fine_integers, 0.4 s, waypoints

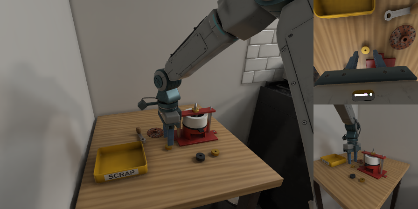R 574 21 48, 0 -1 -100, 100 1 0, 42. Camera 93 159 407, 90 -18 -41, -22 -98 -4
57398,2150,4806,22110,22298,-89,4164

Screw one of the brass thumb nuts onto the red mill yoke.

57285,2114,1660,22090,22299,-63,4164
